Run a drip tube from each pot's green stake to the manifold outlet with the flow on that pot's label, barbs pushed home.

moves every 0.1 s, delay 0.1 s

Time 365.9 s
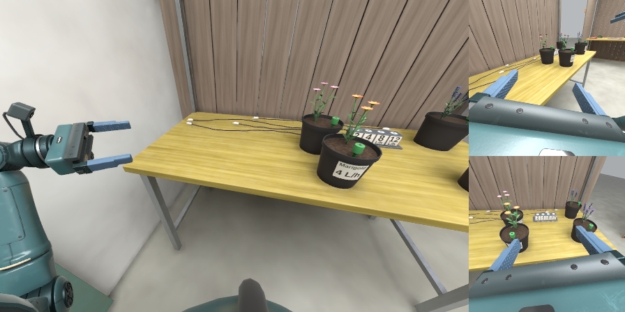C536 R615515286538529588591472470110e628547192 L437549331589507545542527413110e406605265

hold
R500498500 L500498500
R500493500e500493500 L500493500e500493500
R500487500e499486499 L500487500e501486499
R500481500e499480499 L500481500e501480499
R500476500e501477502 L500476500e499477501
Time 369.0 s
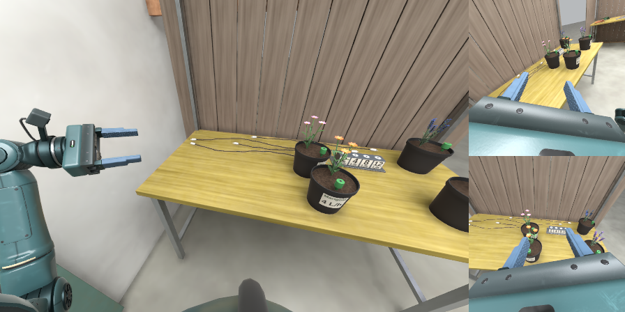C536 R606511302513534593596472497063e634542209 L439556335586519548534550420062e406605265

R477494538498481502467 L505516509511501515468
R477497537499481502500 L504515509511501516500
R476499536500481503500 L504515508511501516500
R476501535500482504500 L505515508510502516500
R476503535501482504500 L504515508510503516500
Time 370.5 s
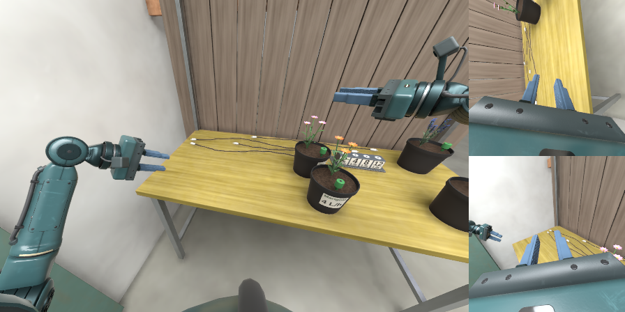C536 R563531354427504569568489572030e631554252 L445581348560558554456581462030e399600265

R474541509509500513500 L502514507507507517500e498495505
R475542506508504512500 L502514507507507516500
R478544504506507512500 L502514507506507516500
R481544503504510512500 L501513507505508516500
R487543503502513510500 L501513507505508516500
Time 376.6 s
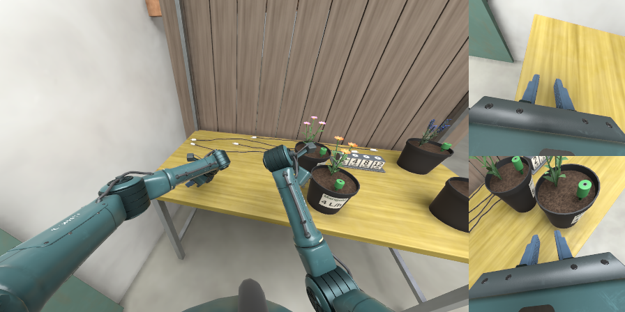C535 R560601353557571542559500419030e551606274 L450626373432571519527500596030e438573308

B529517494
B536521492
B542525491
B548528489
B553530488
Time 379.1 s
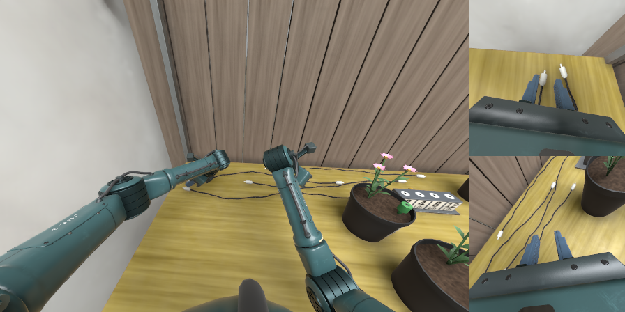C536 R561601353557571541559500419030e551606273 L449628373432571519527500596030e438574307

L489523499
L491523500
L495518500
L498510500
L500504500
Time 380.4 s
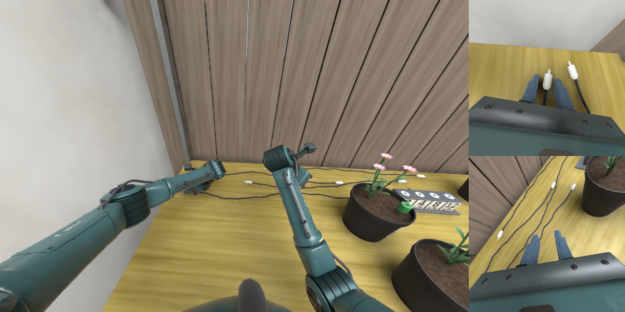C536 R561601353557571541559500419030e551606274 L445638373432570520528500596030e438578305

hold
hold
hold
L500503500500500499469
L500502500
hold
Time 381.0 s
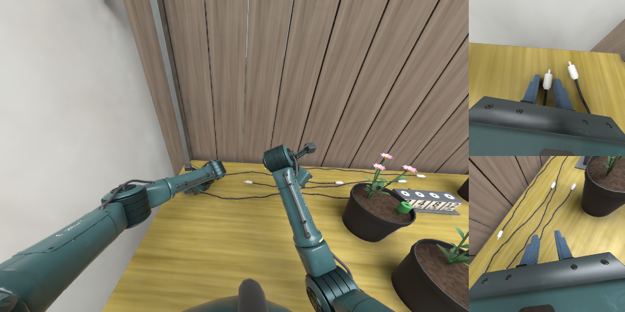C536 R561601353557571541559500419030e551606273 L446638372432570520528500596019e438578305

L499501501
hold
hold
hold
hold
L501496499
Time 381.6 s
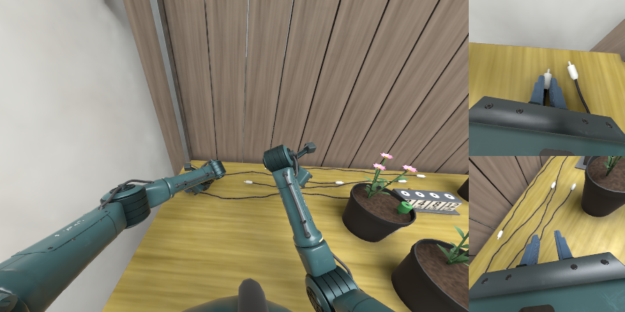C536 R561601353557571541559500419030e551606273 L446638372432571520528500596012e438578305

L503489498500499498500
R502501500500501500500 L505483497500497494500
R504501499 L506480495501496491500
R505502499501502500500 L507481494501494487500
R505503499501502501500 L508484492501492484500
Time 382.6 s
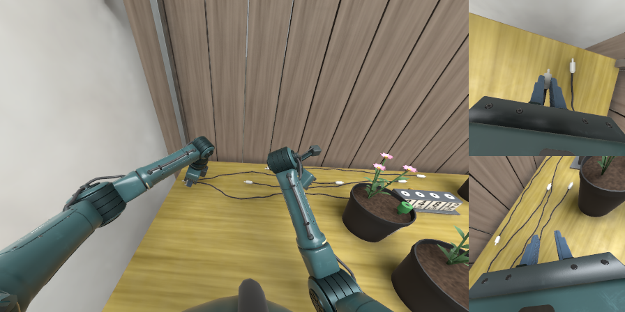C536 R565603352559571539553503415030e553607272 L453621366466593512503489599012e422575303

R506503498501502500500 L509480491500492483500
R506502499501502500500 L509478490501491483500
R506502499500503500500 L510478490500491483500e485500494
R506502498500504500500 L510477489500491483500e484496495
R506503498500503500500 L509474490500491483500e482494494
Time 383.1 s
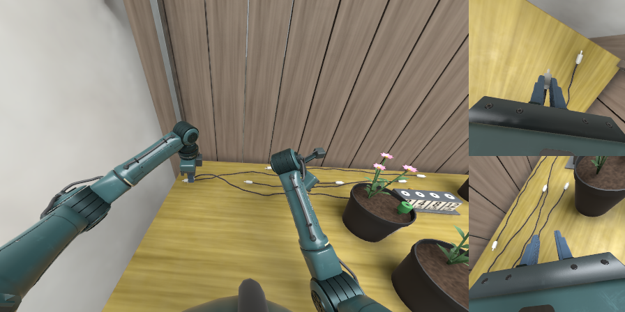C536 R568604351561570537549504413030e554607272 L458609360496599510484490598012e414575300

R506503498501503500500e498501497 L509473489500491483500e483495493
R507503498500503500500e494501497 L508473488499491483500e482494493
R506502497500504500500e493501498 L508472487499492482500e480493492
R506503497500504500500e494501498 L508469486499492482500e482496491
R507503497500504500500e496501499 L508468485499492483500
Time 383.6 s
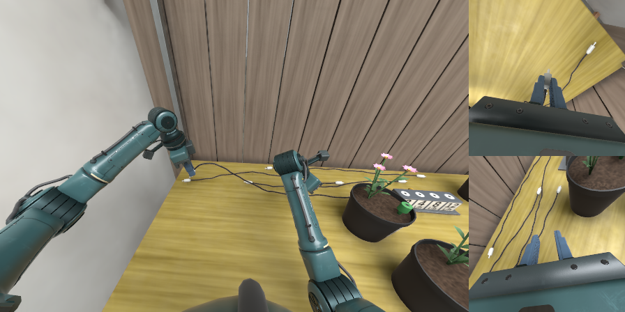C536 R572606350563570533543504410030e551608270 L463594354526596511466498594012e404572295

R508503497500504500500 L507467484499492483500
R507502497500504500500 L506466483499492482500
R507502496499505500500 L505464482498492482500
R507502495499505500500 L504463480498493482500
R508502495499505500500 L504462479498493483500
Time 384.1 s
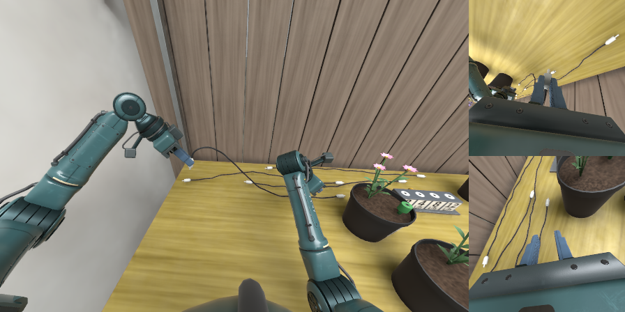C536 R576607348565570527536503407030e552608270 L466575344553583516454513588012e397573289

R508502494499506500500 L503461477499493482500
R508502494499506499500e495499500 L503460475499494482500
R508502494498505499500e492499499 L502461474499495483500
R507502494498505500500e492499500 L500464475499496484500
R505501495499504500500 L500472481499497488500
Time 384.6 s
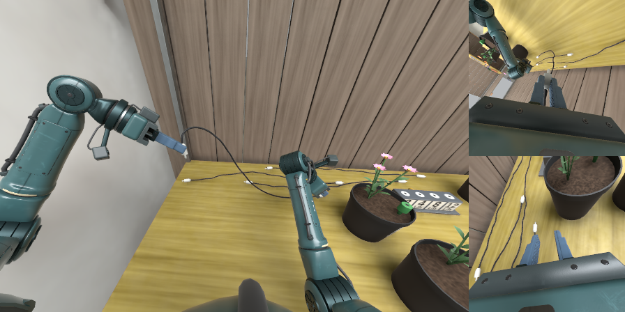C536 R580608345568571519526501403030e549608270 L467554331575563522451530582012e391574282

R503501497499503500500 L500482488499498492500
R502501499 L501492494
L500498498
hold
hold
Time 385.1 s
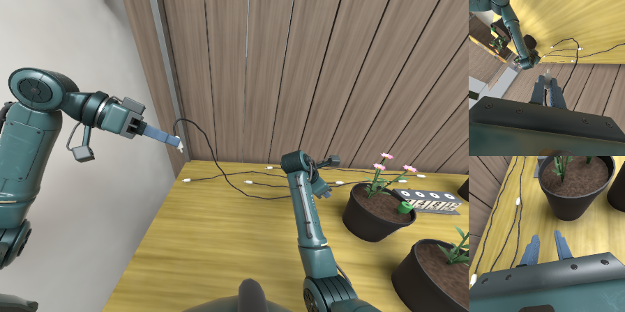C536 R581608344569571516523500403030e549607271 L467549328579558523452534581012e390574281

hold
hold
hold
hold
hold
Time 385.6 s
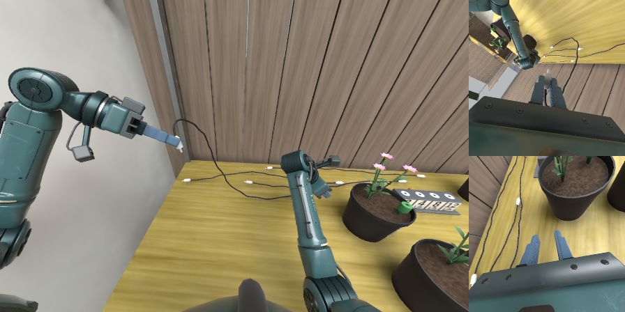C536 R581608344569571516523500403030e549607271 L467549328578558523452534581012e390574281

R499501501
R497504505
R493510511500501501500
R487518521500502503500
R481525530500503504500
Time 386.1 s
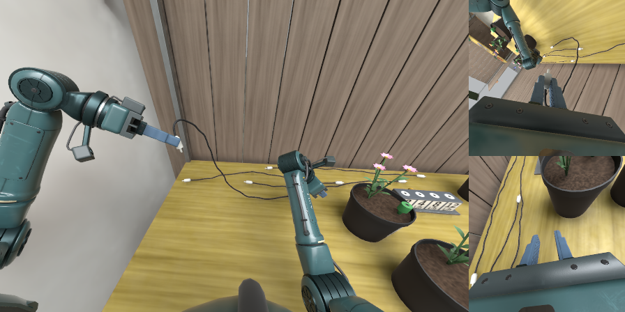C536 R578613349568572515522500402030e547605273 L467549328578558523452534581012e390574281

R479529534500504504500
R479529533500504504500
R483523527500503503500
R488516520500501503500
R493509511
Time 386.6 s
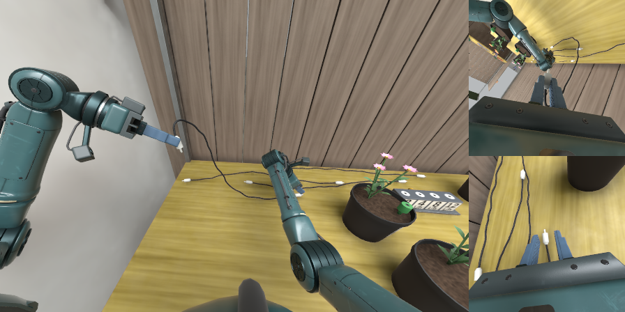C536 R569626363564576510516500401030e543594284 L467549328578558523452534581012e390574281

hold
hold
R500499500500500500500
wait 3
R504509499500503500500
R507518499500505500500
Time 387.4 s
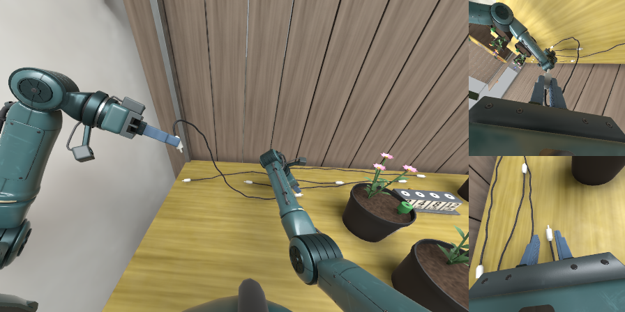C536 R568627364564577510515500401030e543593285 L467549328578558523452534581012e390574281

R509524500500505500500
R509524501500504500500
R506518500
R503511500
R500505501
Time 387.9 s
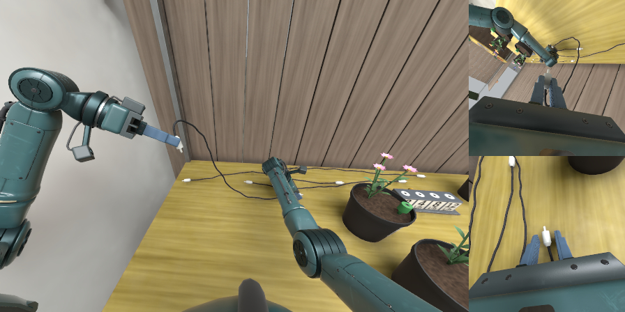C536 R572638364564576505508500400030e545591287 L467549328578558523452534581012e390574281

hold
hold
hold
hold
R500501500500500500469
hold
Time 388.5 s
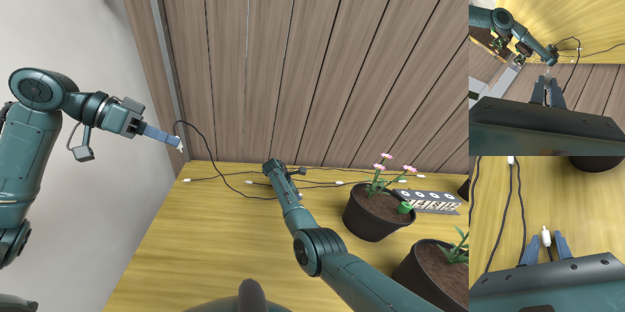C536 R572638364564576505508500400028e545591287 L467549328578558523452534581012e390574281

hold
R500501501
hold
hold
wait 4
R499495500500501501500
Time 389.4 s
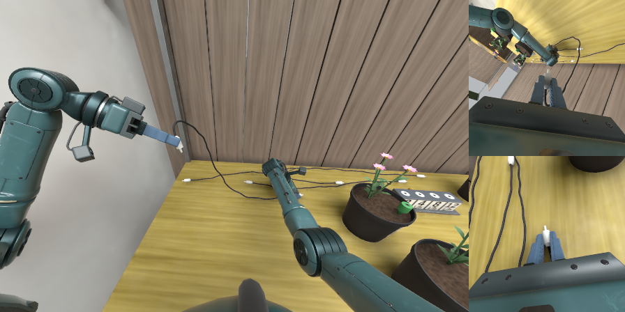C536 R572638364565576505508500400014e545591287 L467549328578558523452534581012e390574281

R498488500501502501500 L500500501
R498478501504504503500 L500499503501499501500
R498473501505506505500 L500498505501498501500
R499472501507509508500 L500497507501497502500
R500473503509511510500 L500497509501496503500
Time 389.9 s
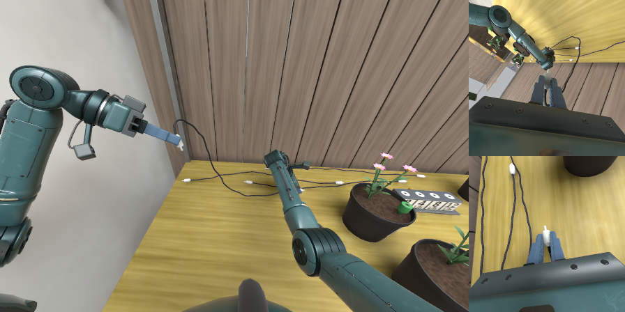C536 R571627365559581505499507400014e545590287 L467548330577559525449532580012e390573282

R501474504510511510500 L499497510502495503500
R501474504510511510500 L499497510502496503500
R500473505510512511500 L499496510502496503500
R500473505510512511500 L499496510501496503500
R500473506510512511500 L499497510501496503500
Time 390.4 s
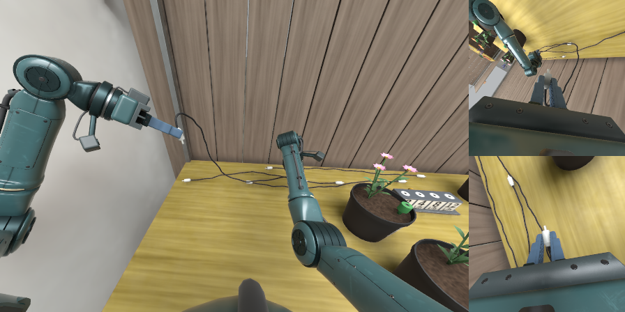C536 R571613367543590510474523406014e544587290 L466546335571563533441527576012e391570286

R500472506510512511500 L499497510502496503500
R501471507509511510500 L499496509502496503500
R501471507509511510500e496485507 L499496509502496503500
R501471507510512511500 L499497510502496503500
R501471508510512511500 L498497509501496503500
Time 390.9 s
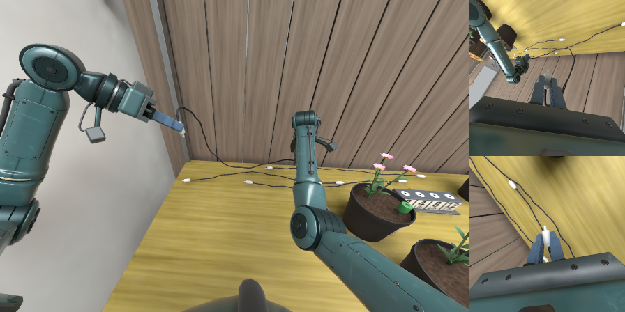C536 R571598371528594519449531420014e543579294 L466545341565565540434521572012e393566289

R502470509510511511500 L498496509501496503500
R502469509510511511500 L499496509502496502500
R502468508510512510500 L499496510502496503500
R502467508510512510500 L498496510501496503500
R502467509510511511500 L498496509501496503500
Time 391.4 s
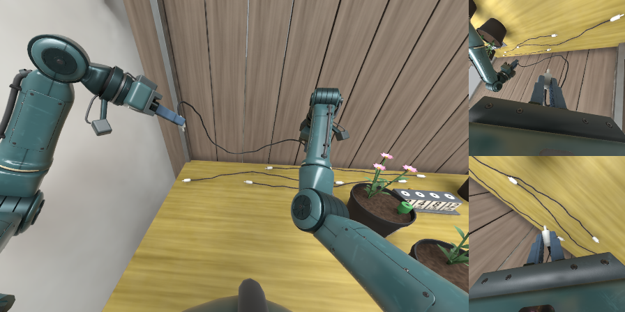C536 R572581376515593532427532439014e543570298 L465543346558568545428516568012e395563292

R503467510510511511500 L498497509502496503500
R504467510510512511500 L499496509502496503500
R504467510510512511500 L499496509502496503500
R504466510511512510500 L498495509502496503500
R504465510511512510500 L497496509501496503500
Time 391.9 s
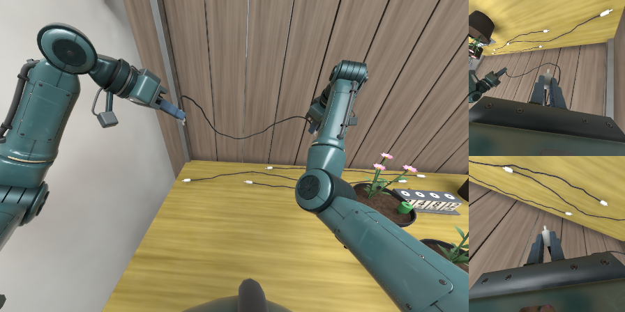C536 R574563381505588548411525463014e545560301 L464541350550569552423509563012e396560294

R505464509510511511500 L498496509501496503500
R506464509510511511500 L498495508502496503500
R507464509510511511500 L498495509502496503500
R507464510510512510500e502479502 L498496509501496503500
R507465509510511510500e500480501 L498496508501496503500
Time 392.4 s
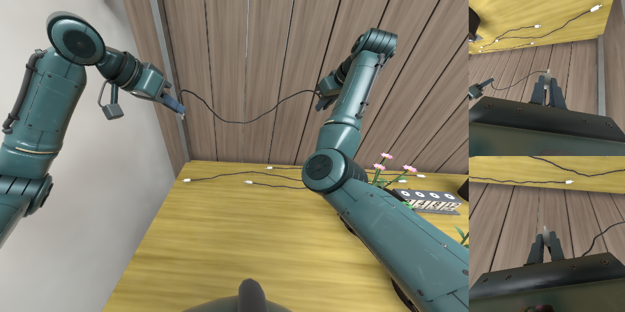C536 R577544386500578563401510487014e547549303 L463538355542571557418504557012e399556297

R506468508509510509500 L498496507502497502500
R505476506507507507500 L499497505502498501500
R504485503504505504500 L499498504501498501500
R502493501502502502500
hold
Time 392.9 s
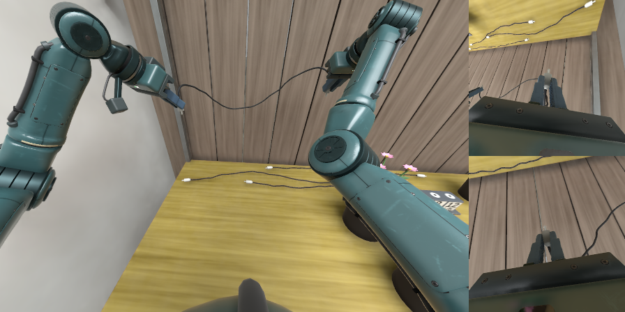C536 R579532389500571571400500499014e547542303 L462536358538571560415500553012e400554298

R500500500500500500500
hold
hold
hold
hold
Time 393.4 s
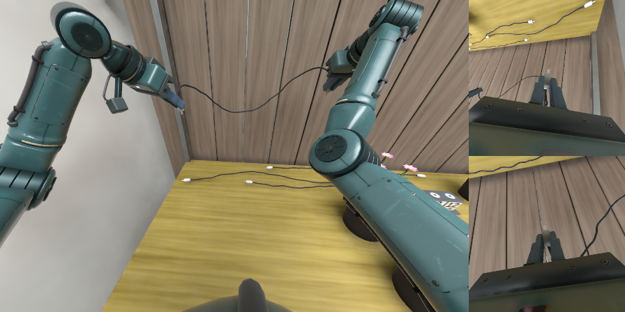C536 R580532389500571571400500499014e547542303 L462536358538571560416500553012e400554298

hold
B499498500
B499497500
B499495500
B500494500
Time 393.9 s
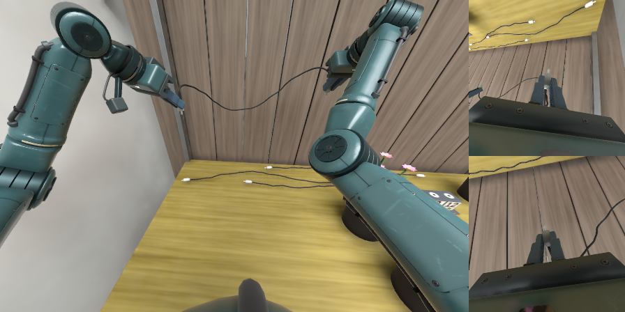C536 R579532389500571570400500499014e547542303 L462536358538571560416500553012e400554298

B499492500
B499491500
R500500500 B499489500
B499488500
B498486500
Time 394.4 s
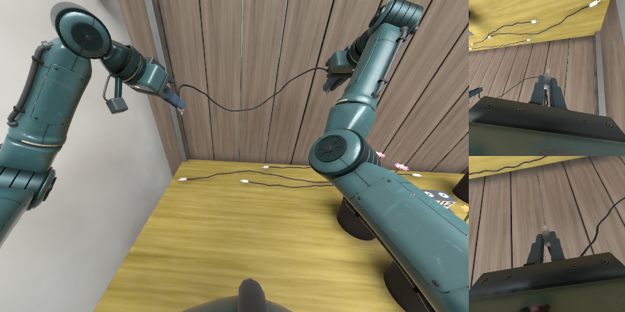C536 R579532389500571570400500499014e547542303 L462536358538571560415500553012e400554298

B498485500
B498483500
B498482500
B498480500
B497479499
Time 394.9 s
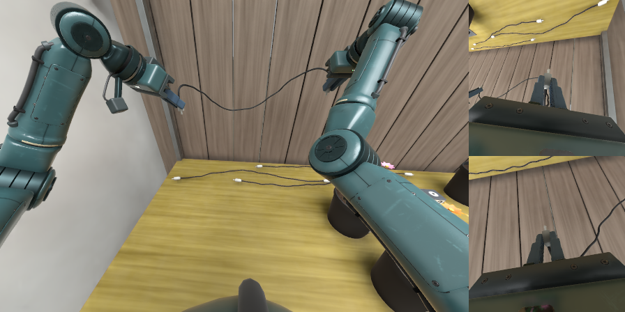C536 R579532389500571570400500499014e547542303 L462536358538571560416500553012e400554298

B497478499
B497477500
B497475500
B497474500
B497473500
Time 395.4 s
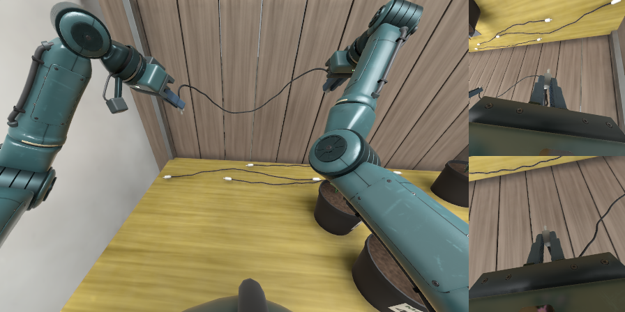C536 R579532389500571570400500499014e547542303 L462536358538571560416500554012e400554298

B497472500
L500500500 B496470500
B496469500
B496468500
B496467500
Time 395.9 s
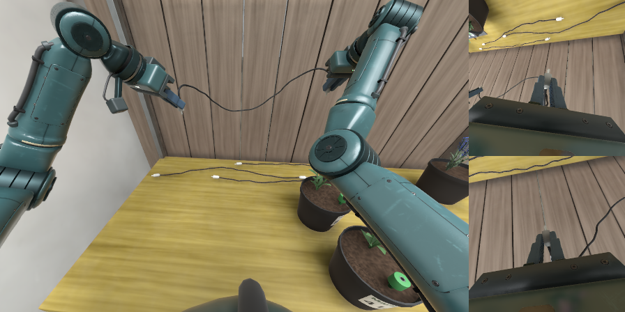C536 R579532389500571570400500499014e547542303 L462536358538571560415500553012e400554298

B496466499
B496466499
B496465500
B496464500
B496463500
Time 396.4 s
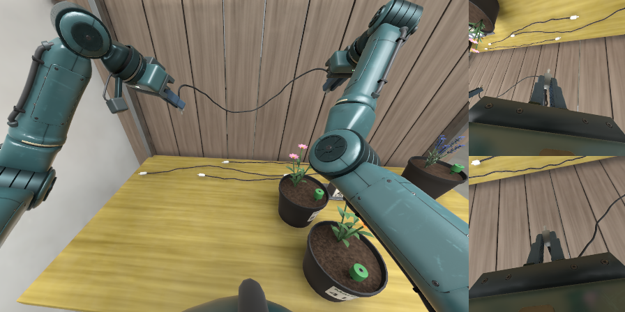C536 R579532389500571570400500499014e548542303 L462536358538571560416500553012e400554298

B495462500
B495461500
B495461499
B496461499
B496460500
